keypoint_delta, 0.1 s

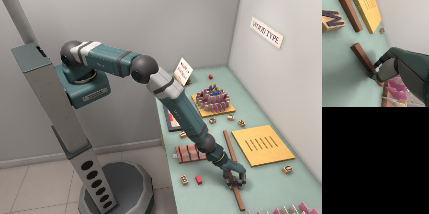R 257 809 413, 4 89 -45, 100 -4 1, 4, tips 15 33 124, 15 61 125, 7 43 74. Base. Camera 824, -4 66 75, 100 5 0

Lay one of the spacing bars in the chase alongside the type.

R501495503504500500495501500t503518494i502484494m500500498 B500500500
